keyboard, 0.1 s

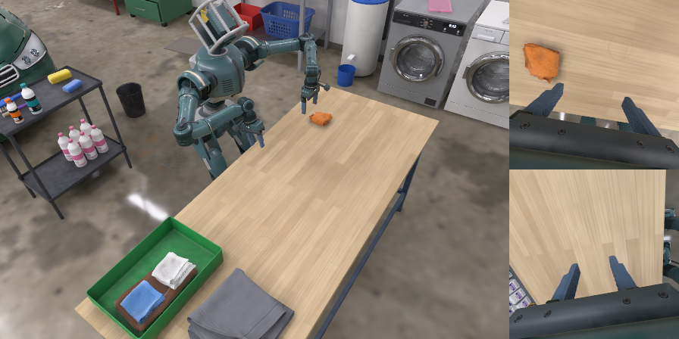R -39 1148 1363, 21 96 -16, -77 26 58, 51. L 238 1147 1650, 0 100 -1, -60 -1 -80, 101. Base. Camera 1350, -3 69 72, 100 4 0

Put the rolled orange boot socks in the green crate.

B 0 13 0.0
